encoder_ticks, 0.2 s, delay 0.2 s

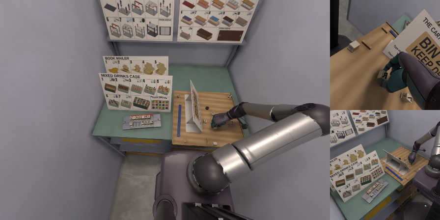R joints 63 68 33 90 -9 58 -132, 397 -195 38, -1 0 -100, -14 99 0, 9, tips 15 30 124, 15 63 124, 7 44 70, -10 40 62, -21 39 56. Torso joints 820. Base. Head 3 57. Camera 12 155 842, 54 3 -84, 5 -100 0
2770,2823,2427,3067,1948,2702,545,9,15,30,124,15,63,124,7,44,70,-10,40,62,-21,39,56,820,0,0,2048,2080,2700

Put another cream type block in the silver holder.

2783,2770,2446,3089,1962,2732,556,0,16,46,119,18,48,119,7,44,65,-10,41,57,-21,40,52,820,0,0,2048,2079,2700
